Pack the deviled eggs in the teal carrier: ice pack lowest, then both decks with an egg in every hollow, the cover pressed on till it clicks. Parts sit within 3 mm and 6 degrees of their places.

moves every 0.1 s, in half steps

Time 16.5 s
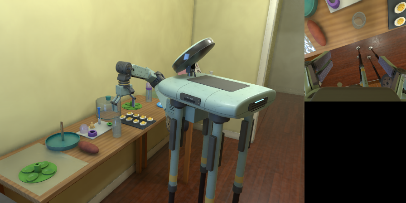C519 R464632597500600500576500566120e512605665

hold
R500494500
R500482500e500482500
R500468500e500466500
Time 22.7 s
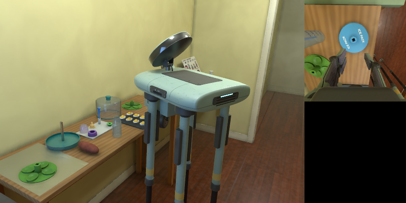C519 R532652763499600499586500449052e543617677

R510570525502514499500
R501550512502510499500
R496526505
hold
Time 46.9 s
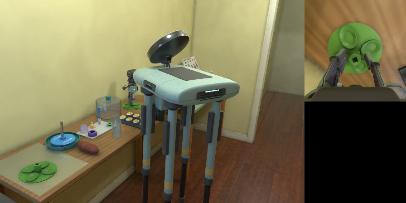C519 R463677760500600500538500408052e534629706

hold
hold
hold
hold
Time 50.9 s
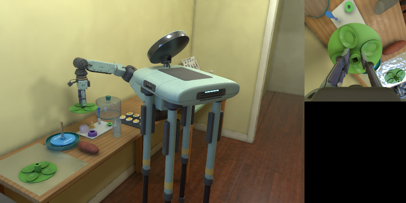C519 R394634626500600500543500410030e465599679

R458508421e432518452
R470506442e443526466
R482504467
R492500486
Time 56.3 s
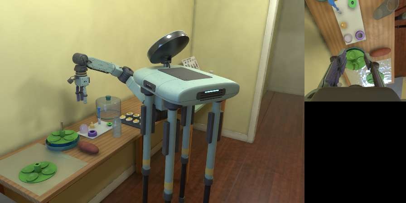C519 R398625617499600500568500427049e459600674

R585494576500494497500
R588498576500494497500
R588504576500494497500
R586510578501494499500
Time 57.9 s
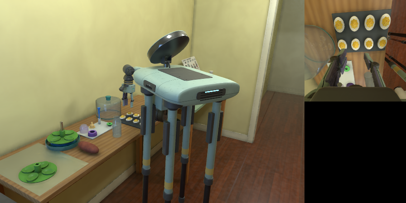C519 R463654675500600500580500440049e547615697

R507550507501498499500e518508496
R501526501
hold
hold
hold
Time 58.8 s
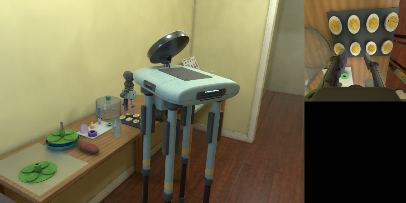C519 R464663675500600500580500441049e550618697

R501564499
R501558501
R501548501
R500538500
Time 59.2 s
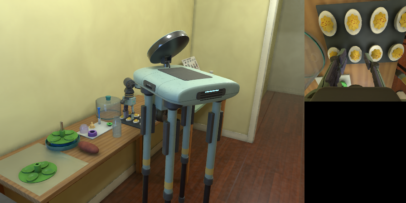C519 R464676675500600500580500441049e551623699

R499530499
R500516500
hold
hold
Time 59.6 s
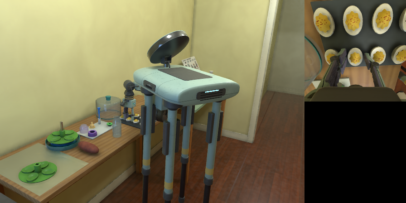C519 R464679675500600500580500441049e551625699

hold
R500500500500502500490
hold
hold
hold
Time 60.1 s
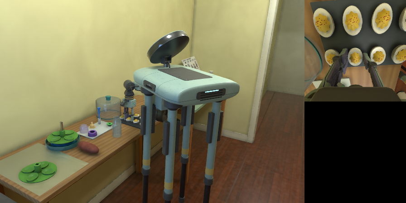C519 R464679675500600500580500440040e551625699

hold
hold
R500486500
R500462500
R497434494500506500500
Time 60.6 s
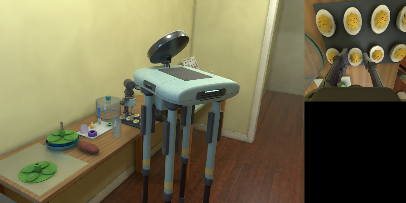C519 R464676675500600500580500440040e551623698

R492410486500520500500
R483404469500528500500
R473406448499532499500
R463420429499532499500e438432494
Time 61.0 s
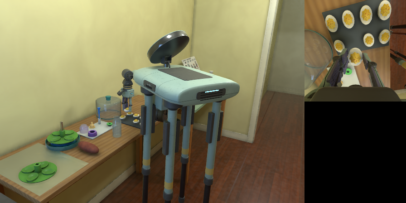C519 R461657669500600500568500427040e546610696

R458434418500532500500e421450503
R452446410500534500500e402468513
R449456407499534499500e385482516
R445466405497532500500e373490511
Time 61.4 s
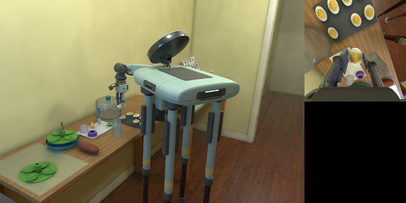C519 R451644650500600501548500412040e526601697

R443474407499532501500e368494501
R441478404500532500500e359496492
R435482407500532500500e359502480
R431484411499532501500e363502468
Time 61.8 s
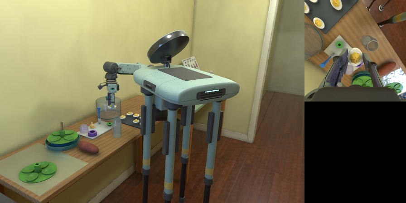C519 R438639631500600501527500404040e497600696

R425482414499534501500e373498455
R421484418499534501500e385494445
R418488424499532501500e392504441
R411494428499532501500e401502435
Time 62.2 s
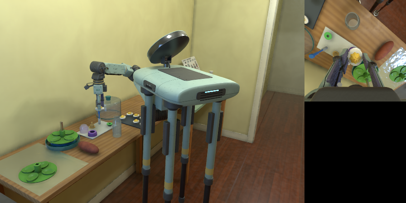C519 R422636613501600500503500400040e471600684

R407502432500532503500e405512434
R405510434500532503500e415512432
R407522438499532501500e431506431
R407534443499532501500e443504432
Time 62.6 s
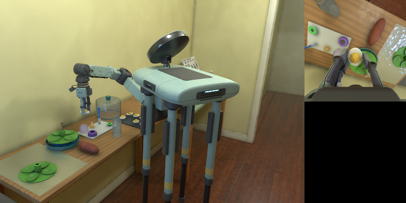C519 R405637600501600500483500401040e453601669

R408546445500534503500e445512434
R418558452500532503500
R431572462500530503500
R453570476500526503500
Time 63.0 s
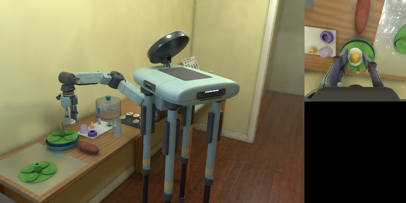C519 R386649588501600500458501409040e442605656

R475560489500520503500
R490538499499512501500
R497518503
hold
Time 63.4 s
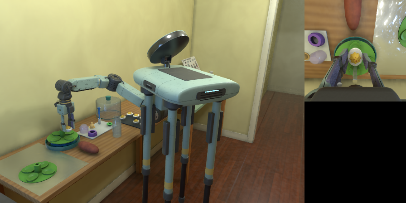C519 R382658586500600500449500414040e439608655

hold
hold
hold
R500518500
R500538500
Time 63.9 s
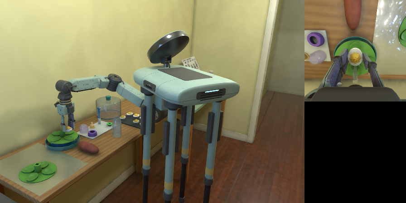C519 R382659586500600500449500414040e439609655

R500548500
R500544500
R500534500
R500524500500500500509
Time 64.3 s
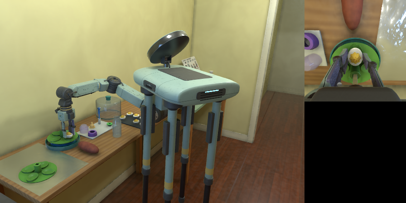C519 R382668586500600500449500414040e438613657

R500512500
hold
hold
hold
hold
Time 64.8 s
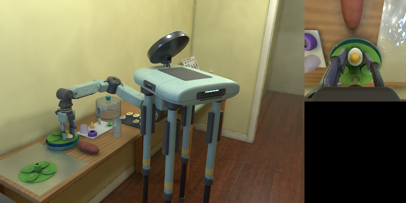C519 R382670586500600500449500414049e438613657

R500476500
R500450500500498500500
R507422507500490500500
R516408516500480500500
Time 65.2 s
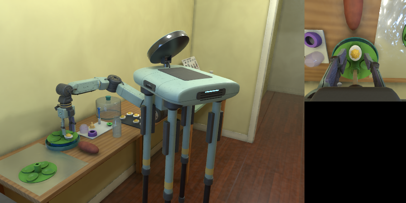C519 R383661587500600500452500412049e440609656

R530406535500474500500
R545416551500472500500
R558434566500472500500
R564450575500472500500
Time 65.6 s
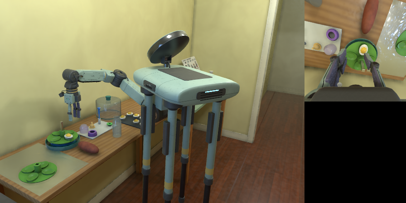C519 R391643596499600500470499405049e448602664

R569460581501470499500e559500574
R571470582501470499500
R574478585500470497500
R572484583500472497500
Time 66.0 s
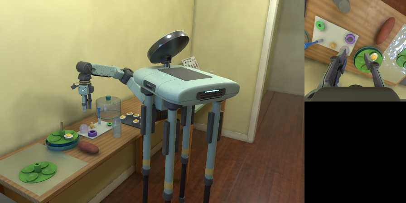C519 R406636613499600500491499400049e462603680

R574488588501472499500
R575490586501472499500
R574492585500472497500e586516555
R574494585500472497500e595512549
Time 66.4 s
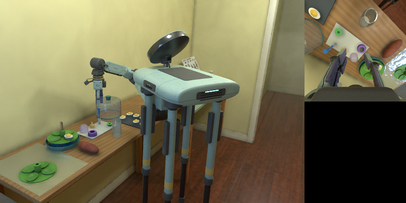C519 R422633632499600500512500401049e479607693

R574498585501472499500e605506542
R574502585501470499500e615504535
R575508586500470497500e629496524
R575510586500472497500e629502515
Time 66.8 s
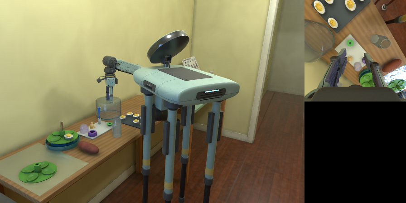C519 R438634649499600500533500406049e503608701

R572510583501472499500e624504506
R574514585501472499500e630500494
R574518585500472500500e626502484
R574520585500472500500e617514482
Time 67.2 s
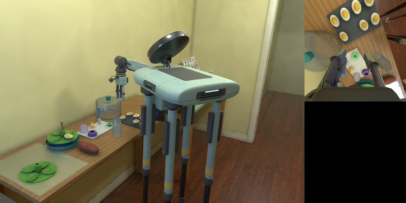C519 R453636667499600500551500414049e531609700

R571528582501470499500e609512473
R569536581501470499500e607502460
R567546575501472499500e595510462
R561558566500472500500e583520465
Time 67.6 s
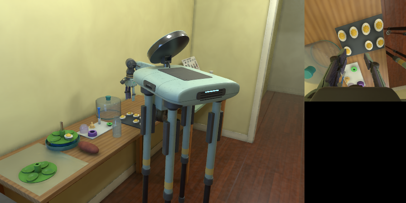C519 R468644684500600500568500427049e553612694

R547572555500472500500e564532476
R534580540501474499500e548520477
R518568521501480499500e531514486
R508546508503486500500
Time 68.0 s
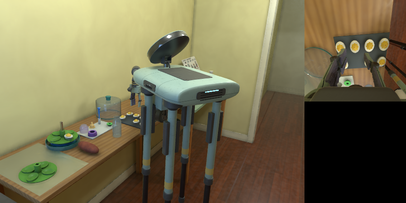C519 R475658693500600499579499439049e564617689

R501524501
R500508500
hold
hold
hold
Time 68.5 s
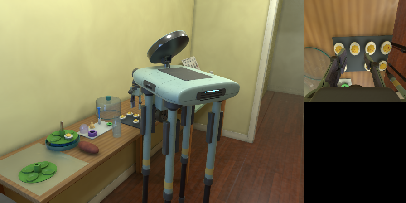C519 R476662693500600500582500443049e565619689

R500516500
R497534500
R497550500
R499554499
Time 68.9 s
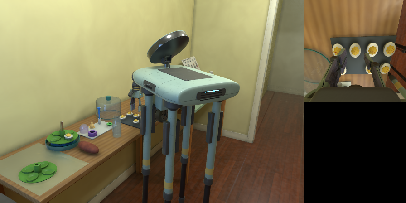C519 R476669693500600500582500442049e565622690

R501548499
R500540500
R500530500
R500524500
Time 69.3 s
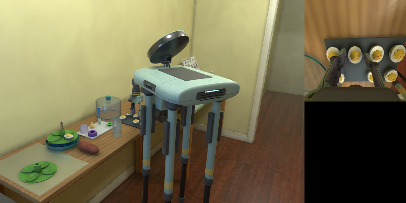C519 R476678693500600500582500443049e565626691

R500514500
hold
hold
R500498500500500500490
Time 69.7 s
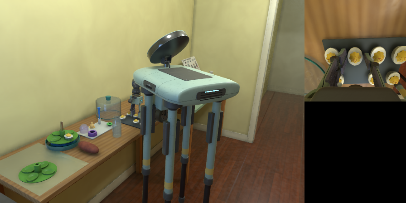C519 R476679693500600500582500442049e566627691

hold
hold
hold
R500496500500500500497
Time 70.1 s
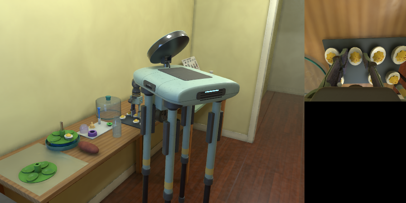C519 R476679693500600500582500442040e566627691

R500476500
R499452499
R492426494500500500496
R483408486500500500509
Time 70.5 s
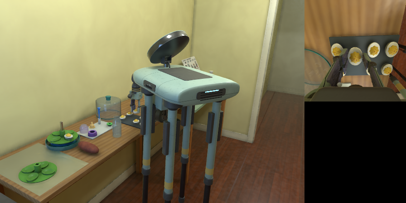C519 R475667692500600500582501442039e564622690

R466406469500498500500
R450414453
R439432445499498499500
R429444438
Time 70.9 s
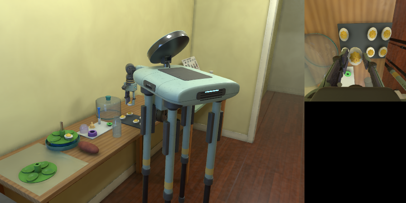C519 R464650682500600500582500443040e554610692

R422454431e410458520
R419462428499498501500e400474524
R422472428e394490527
R421476427e387490520
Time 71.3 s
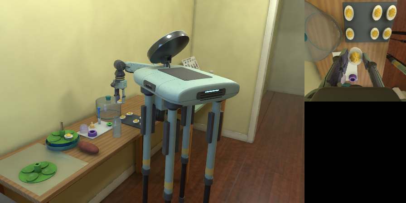C519 R447643667500600500583500444040e532603697

R418480427500498500500e381494514
R419482428e380496504
R418484427e378502497
R417486425500498503500e380502487
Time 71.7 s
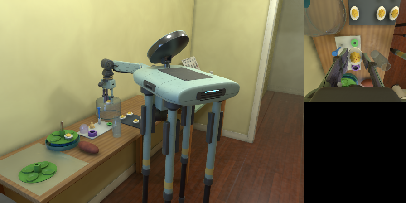C519 R429639651501600500584499445040e506601698

R417490425e390490475
R418490424e391496468
R419492425499498501500e390506463
R418496427e397504456
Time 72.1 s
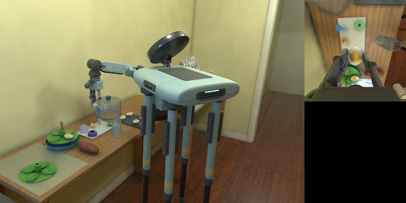C519 R412637635501600500584499446040e482601691

R415500427
R418504427500498503500
R417510425
R418518427500498503500
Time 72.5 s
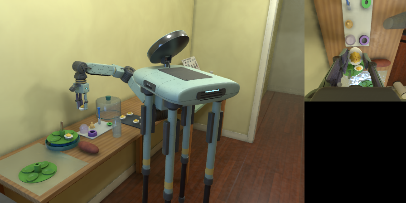C519 R394638619501600500585499447040e462600678

R424534432
R428550436500498503500
R439568448
R452576460
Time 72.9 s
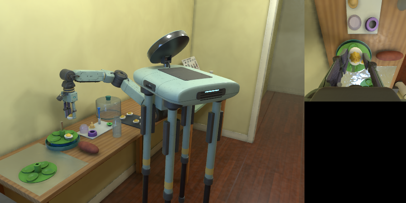C519 R382647607501600500585500448040e448604666

R470566479499498501500
R486548492
R496526499
hold
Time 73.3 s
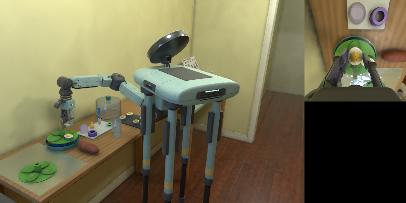C519 R378658604500600499586500449040e444609664

hold
hold
hold
R500520500
R500538500
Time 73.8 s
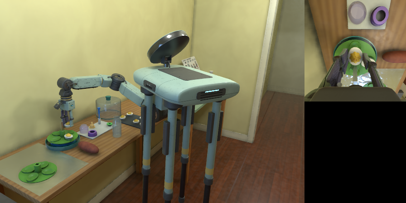C519 R377661604500600500586500449040e444610664

R501548501
R501544501
R500534500
R500524497501500501510
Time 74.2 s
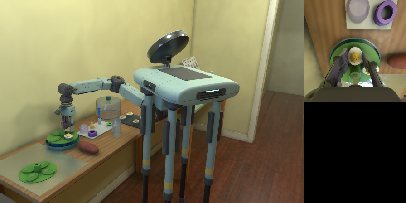C519 R378668604500600500586500449040e443614666

R501514499500500500509
hold
R499500501500500500500
R500500500
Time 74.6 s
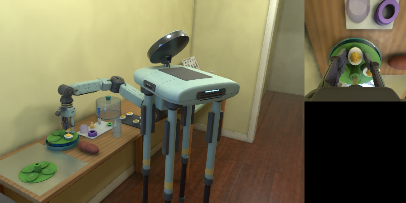C519 R378670604500600500586500449049e443614666

hold
hold
hold
R500476500
R500450500500500500497
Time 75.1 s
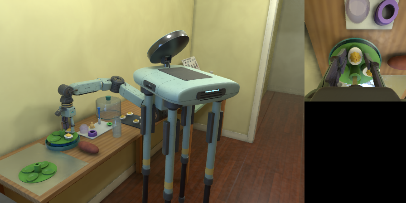C519 R378670604500600500586500449049e443614666

R507424504
R516410513500502500500
R534408525
R551418537500502500500
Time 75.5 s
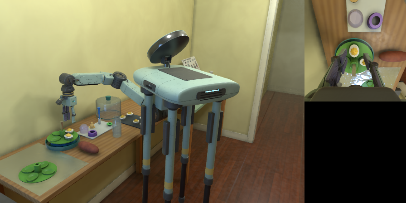C519 R381651607499600500585500448046e448606667

R566434549501502499500e550482547
R575450555501502499500e548504557
R581462561500504497500
R585470562
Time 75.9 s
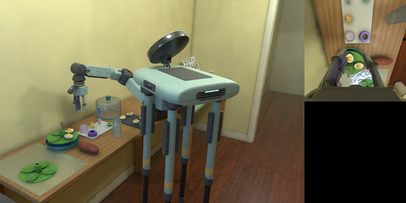C519 R394640616499600500585501447046e460603678

R588478562
R591484565501502499500
R589488566
R591490565499502499500e595504549
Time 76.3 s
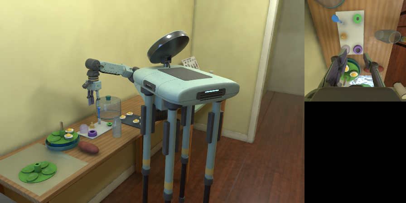C519 R415635631499600500584501445046e477603690

R589492564499502499500e598506544
R591492565500504497500
R589498566
R588504565500502497500e603524530
